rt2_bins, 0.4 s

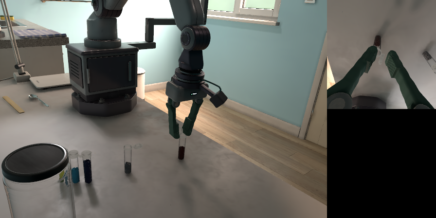R 441 -4 86, -10 0 -100, -7 -100 1, 18. Camera 868 -379 371, -74 55 -38, 58 81 4

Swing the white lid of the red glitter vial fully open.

0 127 128 127 115 130 128 232
